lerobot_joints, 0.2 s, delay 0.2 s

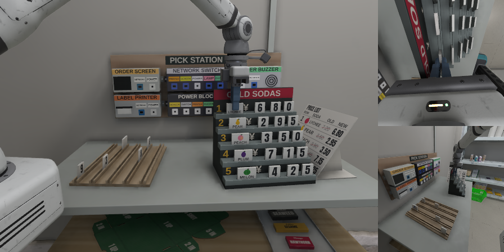R joints 41 47 72 0 61 35, 563 -430 206, 0 0 -100, -97 -24 0, 4. Torso joints 564. Camera -226 -404 337, 96 15 -24, 15 -99 -1
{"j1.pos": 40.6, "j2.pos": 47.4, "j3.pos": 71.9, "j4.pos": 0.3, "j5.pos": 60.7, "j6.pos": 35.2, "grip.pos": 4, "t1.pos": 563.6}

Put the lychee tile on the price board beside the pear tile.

{"j1.pos": 40.6, "j2.pos": 47.3, "j3.pos": 71.8, "j4.pos": 0.2, "j5.pos": 60.8, "j6.pos": 35.3, "grip.pos": 19, "t1.pos": 563.6}
